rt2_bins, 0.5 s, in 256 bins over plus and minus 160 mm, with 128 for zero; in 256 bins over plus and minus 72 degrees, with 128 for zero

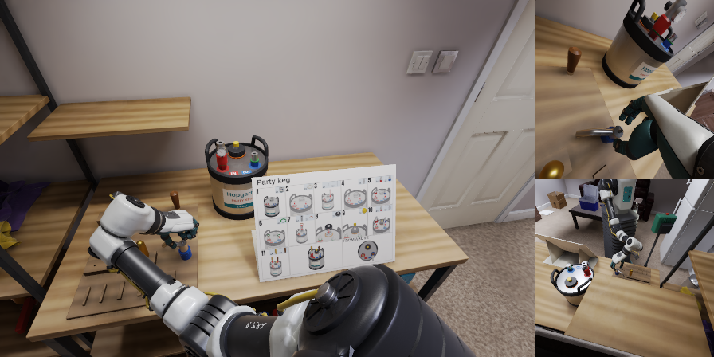R 513 -336 88, 0 0 -100, -13 -99 0, 34, tips 15 22 125, 24 71 125, 7 71 125, -10 40 66, -22 39 60. Base. Head -56 38. Camera 53 -75 700, 42 -65 -63, -83 -56 2

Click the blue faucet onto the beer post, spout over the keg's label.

0 127 128 116 128 128 128 165 128 128 128 128 128 128 128 128 128 128 128 128 128 128 128 128 128 128 128 128
